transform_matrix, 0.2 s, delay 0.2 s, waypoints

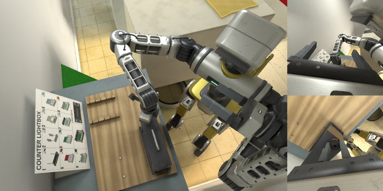R 361 -161 1040, 0 0 -100, -92 -39 0, 28. L 297 18 1430, 0 -100 -6, -84 3 -53, 110. Base. Camera 576 43 1845, -31 -34 -89, -69 72 -3
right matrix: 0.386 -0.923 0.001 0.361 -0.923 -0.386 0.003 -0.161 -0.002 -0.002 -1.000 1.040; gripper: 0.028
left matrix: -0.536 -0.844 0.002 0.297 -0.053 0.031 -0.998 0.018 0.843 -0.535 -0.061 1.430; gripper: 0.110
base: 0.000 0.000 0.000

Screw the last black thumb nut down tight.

right matrix: 0.064 -0.998 -0.003 0.362 -0.998 -0.064 -0.005 -0.161 0.005 0.004 -1.000 1.039; gripper: 0.001
left matrix: -0.531 -0.847 0.000 0.298 -0.052 0.033 -0.998 0.018 0.846 -0.530 -0.062 1.430
